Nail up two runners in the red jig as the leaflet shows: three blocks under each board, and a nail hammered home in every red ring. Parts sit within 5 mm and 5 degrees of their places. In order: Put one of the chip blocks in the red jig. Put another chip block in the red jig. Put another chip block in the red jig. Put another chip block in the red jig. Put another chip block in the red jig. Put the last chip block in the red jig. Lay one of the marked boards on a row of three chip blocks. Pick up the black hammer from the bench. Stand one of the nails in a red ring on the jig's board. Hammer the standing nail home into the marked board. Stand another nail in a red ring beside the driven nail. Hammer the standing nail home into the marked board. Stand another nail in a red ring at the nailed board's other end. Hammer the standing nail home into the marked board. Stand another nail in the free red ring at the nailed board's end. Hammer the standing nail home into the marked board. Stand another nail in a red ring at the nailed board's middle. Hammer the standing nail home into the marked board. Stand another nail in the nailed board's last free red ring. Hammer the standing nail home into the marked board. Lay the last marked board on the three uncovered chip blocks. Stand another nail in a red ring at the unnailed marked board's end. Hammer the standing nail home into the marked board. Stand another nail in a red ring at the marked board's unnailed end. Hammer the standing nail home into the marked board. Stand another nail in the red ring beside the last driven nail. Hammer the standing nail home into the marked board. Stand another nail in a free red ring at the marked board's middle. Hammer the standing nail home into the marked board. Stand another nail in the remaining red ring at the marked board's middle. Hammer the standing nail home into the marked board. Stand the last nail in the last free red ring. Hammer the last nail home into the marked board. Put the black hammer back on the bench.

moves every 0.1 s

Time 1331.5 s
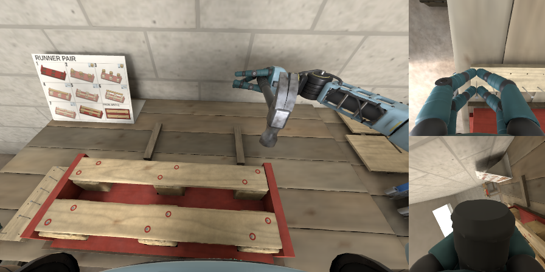C551 R529561364402500520493595469000t519522628i519531641m481513640r481488640e612553282 L353615262506600500504500600000t519506631i519492631m481492631r481508631e387554194 E500550

L486505500
L494505499
Ri499440480m499490497
Ri500438478
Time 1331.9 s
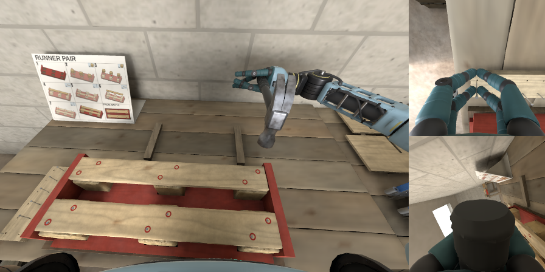C551 R529561363402500520493595469000t519522628i519531641m481509639r481488640e612553282 L351617262506600500504500600000t519506631i519492631m481492631r481508631e386553196 E500550

hold
Rm499490498
Rm499490497
Ri499440480m499491498
